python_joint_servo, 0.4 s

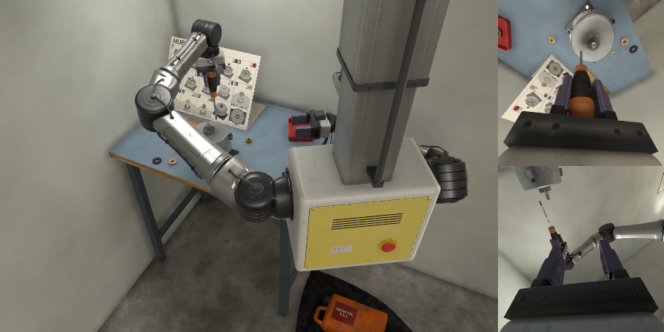R joints 47 28 -56 111 109 -33 -48, 452 60 1008, -2 100 0, -100 -2 0, 56. L joints 110 45 -97 78 102 -101 40, 591 330 1123, 0 0 -100, -11 99 0, 29. Torso joints 274. Base. Camera -666 279 1922, 72 -3 -69, -9 -100 -4
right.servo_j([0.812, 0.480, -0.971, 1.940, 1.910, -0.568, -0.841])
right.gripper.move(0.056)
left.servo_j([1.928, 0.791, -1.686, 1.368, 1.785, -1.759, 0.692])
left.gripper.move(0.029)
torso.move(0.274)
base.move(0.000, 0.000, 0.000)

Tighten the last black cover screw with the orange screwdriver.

right.servo_j([0.811, 0.480, -0.971, 1.939, 1.910, -0.568, -0.842])
left.servo_j([1.961, 0.796, -1.736, 1.469, 1.826, -1.711, 1.657])
left.gripper.move(0.023)
